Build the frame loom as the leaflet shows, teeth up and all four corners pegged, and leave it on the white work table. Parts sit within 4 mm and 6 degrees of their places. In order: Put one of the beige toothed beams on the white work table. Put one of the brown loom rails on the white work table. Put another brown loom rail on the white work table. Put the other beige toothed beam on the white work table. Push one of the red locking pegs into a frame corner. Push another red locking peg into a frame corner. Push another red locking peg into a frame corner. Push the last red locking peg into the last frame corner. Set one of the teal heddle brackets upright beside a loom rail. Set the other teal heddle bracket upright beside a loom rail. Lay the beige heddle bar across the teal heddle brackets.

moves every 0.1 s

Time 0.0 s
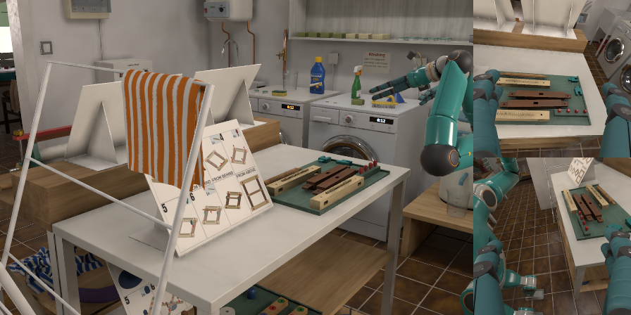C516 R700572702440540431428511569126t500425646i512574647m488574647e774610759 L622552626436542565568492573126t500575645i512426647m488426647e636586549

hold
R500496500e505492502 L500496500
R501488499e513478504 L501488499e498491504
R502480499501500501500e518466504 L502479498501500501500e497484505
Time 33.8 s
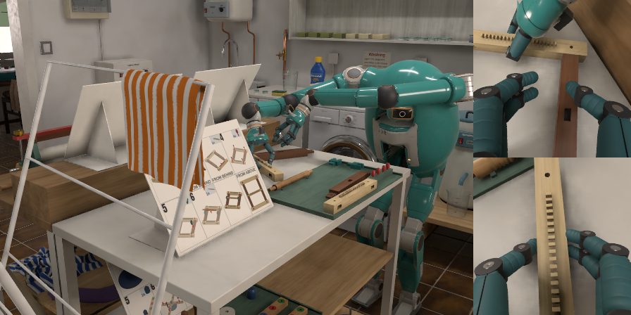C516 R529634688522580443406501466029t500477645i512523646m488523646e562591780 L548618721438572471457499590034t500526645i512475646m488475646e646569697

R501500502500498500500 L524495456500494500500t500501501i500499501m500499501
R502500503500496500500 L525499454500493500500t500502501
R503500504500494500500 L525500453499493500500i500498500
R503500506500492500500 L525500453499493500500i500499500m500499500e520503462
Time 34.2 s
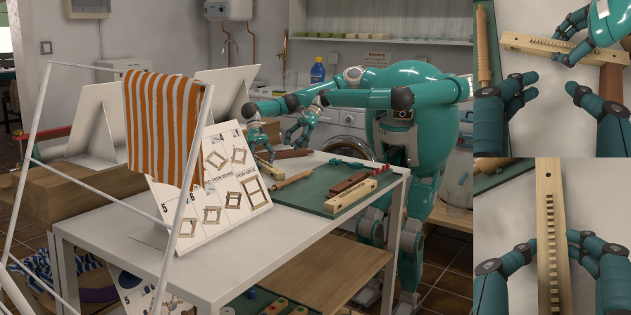C516 R530634690525579445408501460029t500477645i512523646m488523646e562591780 L558617701440572465448499585035t500526646i512474647m488474647e653567677

R504500507500491500500 L525500454500493500500
R505500508500490500500 L525500454500493500500
R506500508500490500500 L525499454499494500500
R506500508500489500500 L525501453500494500500
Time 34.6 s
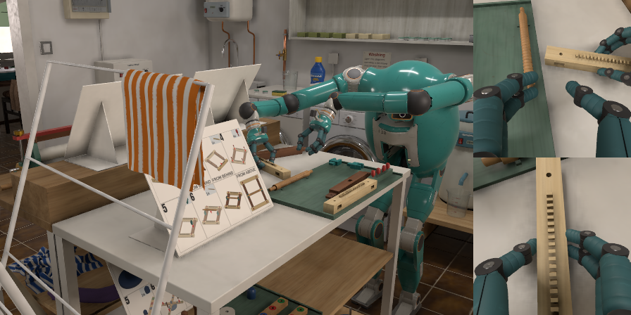C516 R532634693532579448414501448029t500476645i512523646m488523646e562591780 L569617681443571459440499580035t500527646i512474647m488474647e663568662

R506500508500489500500 L525500453500493500500
R506500508500489501500 L525500454500493500500
R505500508500490501500 L525500454499493500500
R505500508500490500500 L525500453499493500500
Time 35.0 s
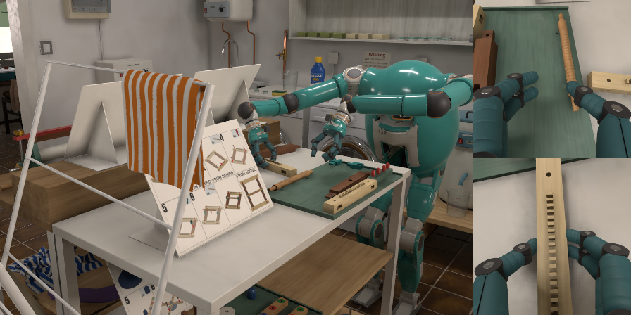C516 R535634696539579453423500436029t500476645i512523646m488523646e562590779 L580617661448571453432499574035t500527646i512474647m488474647e675568651

R506500507500491500500 L525501454500493500500
R505500505500492500500 L524501455500493500500
R504500505500493500500 L523503457500494500500
R503500504500494500500 L521507461499495500500
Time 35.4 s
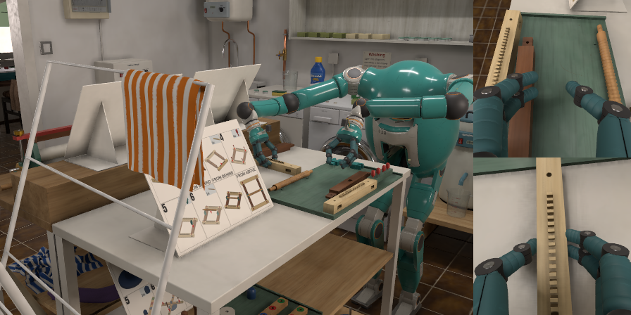C516 R537634699544579458431500427029t500476645i512523646m488523646e562590778 L590617641452571448426499567035t500527646i512474647m488474647e687568643

R503500503500496500500 L518511467499495500500
L512513478
R500500501500499500500 L506513489500498500500
R499500500 L502509496
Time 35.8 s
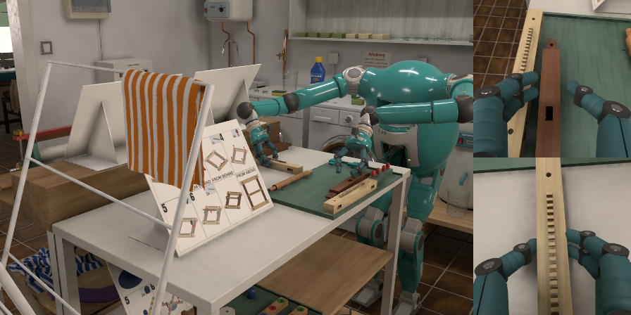C516 R538634700546579459434500425029t500476645i512523646m488523646e562590778 L595623631455570445422499563035t500527646i512474647m488474647e692570641

R499500499500501500500
hold
hold
L500508500
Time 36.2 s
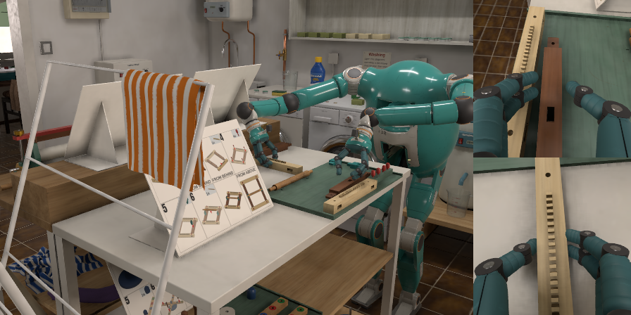C516 R538634699545579459433500426029t500476645i512523646m488523646e562590778 L595623631455570445422499563035t500527646i512474647m488474647e692571641

R499500499500501500500 L499514500
L499513500
R499500499500501500500 L498507501
R499500499500502500500 L494505505
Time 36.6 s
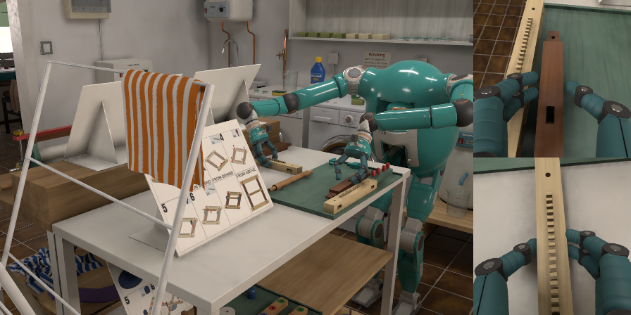C516 R537634699545579459432500426029t500476645i512523646m488523646e562590778 L595628631455570445422499563035t500527646i512474647m488474647e692573641

R498500499 L490504508
L491504507
L496504503
L500505500
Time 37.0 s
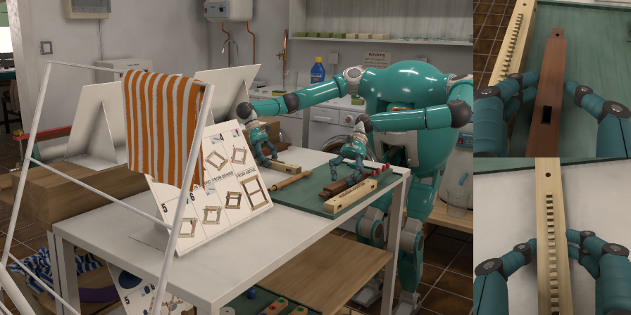C516 R537634699544579458431500427029t500476645i512523646m488523646e562590778 L592630633455571445422500563036t500527646i512474647m488473647e688575643

L500506500m500502500
L500508500m500501500
L500509500
L501507501
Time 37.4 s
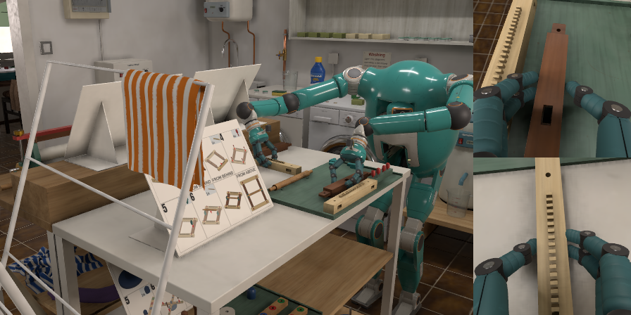C516 R537634699544579458431500427029t500476645i512523646m488523646e562590778 L592633633455570445422499563036t500527646i512474647m488474647e688576643

hold
hold
hold
Lt500494500i500505500
hold
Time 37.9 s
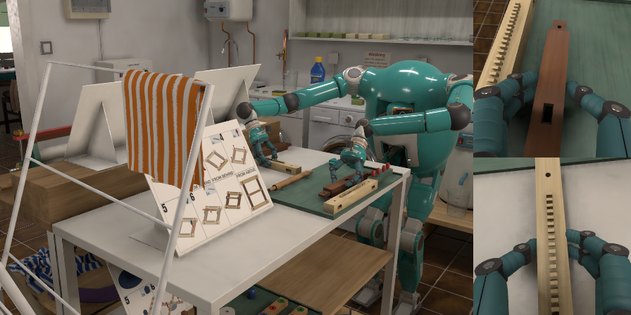C516 R537634699544579458431500427029t500476645i512523646m488523646e562590778 L592634634455571445422499563034t500526646i512475647m488474647e688577643

Li500505500
Lt500494498i500505499m500506499
Lt500482492i500515495m500516495
Lt500471485i500523490m500524491
Lt500469484i500526489m500525490
Lt500469484m500526490
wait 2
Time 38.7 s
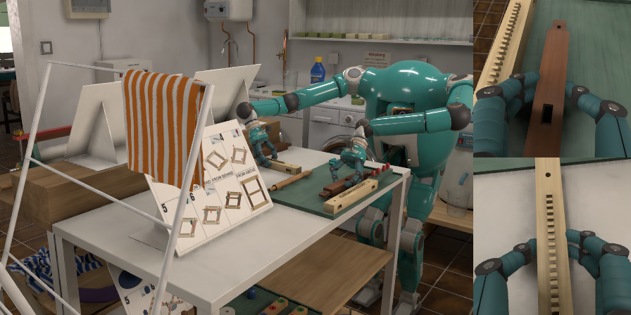C516 R537634699544579458431500427029t500476645i512523646m488523646e562590778 L592634633455571445422499563027t500521645i512477646m488476646e688577643

L499487501
L499474505
L498468519
L496471534
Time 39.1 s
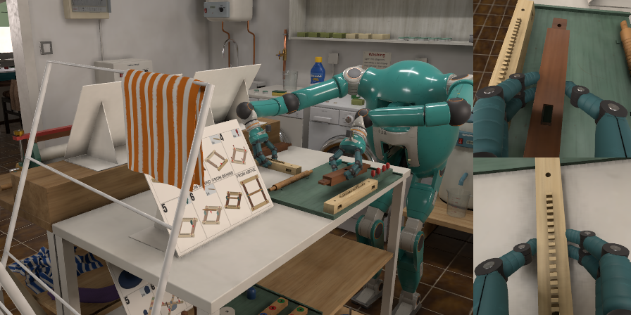C516 R537634699544579458431500427029t500476645i512523646m488523646e562590778 L592624639455570445422499563027t500521645i512477646m488476646e688573643

L493479548e479488511
L492489555
L492496558
L492499560
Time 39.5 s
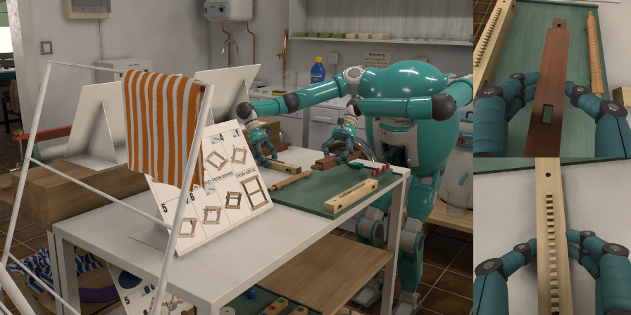C516 R537634699544579458431500427029t500476645i512523646m488523646e562589778 L589619662455570445422499563027t500521645i512477646m488476646e677570649

L491499560
L491500561
L492500560e467493535
L492500560e467487538
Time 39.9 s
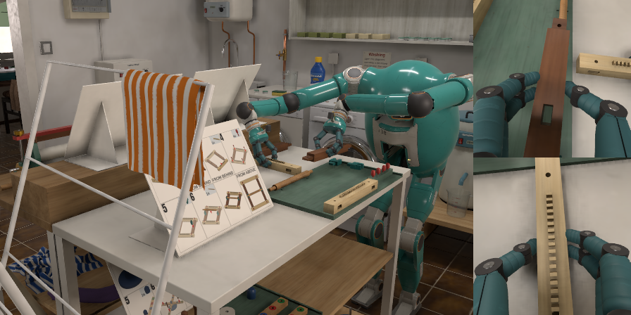C516 R537634699544579458431500427029t500476645i512523646m488523646e562589778 L586619688455570445422500563027t500521645i512477646m488476646e663570663

L492503557e469485541
L493509554e473494541
L493515545e480505537
L495524535501500500500
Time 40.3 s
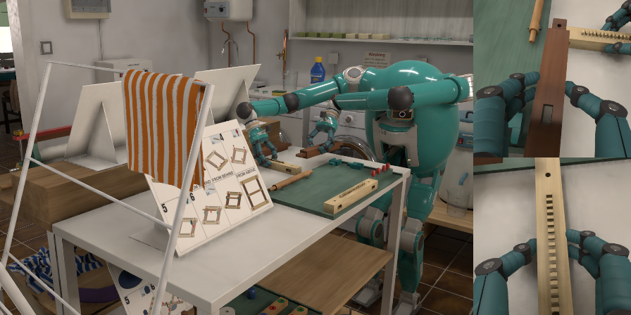C516 R537634699544579458431500427029t500476645i512523646m488523646e562589778 L583624709456571445422500562027t500521645i512477646m488476646e652568680

L497525520
L499522509
L500512502
L501504500
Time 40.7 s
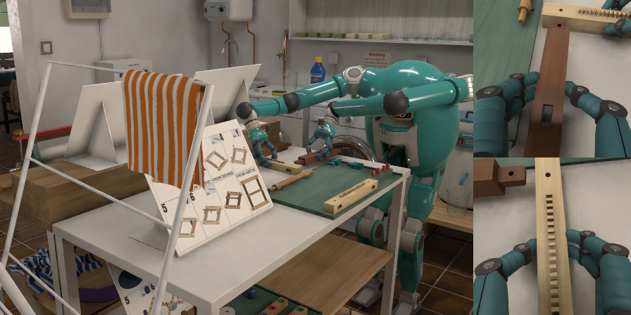C516 R537634699544579458431500427029t500476645i512523646m488523646e562589778 L583632713456571445422499562027t500521645i512477646m488476646e650573685

hold
hold
L497504497501500499500
L495508494502500498500
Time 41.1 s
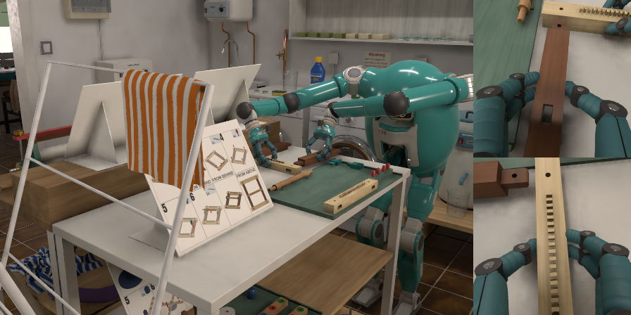C516 R537634699544579458431500427029t500476645i512523646m488523646e562589778 L582633712456572446422500562027t500521645i512477646m488476646e651573685

L494508493502500498500
L495504494
L495501495
L496500495
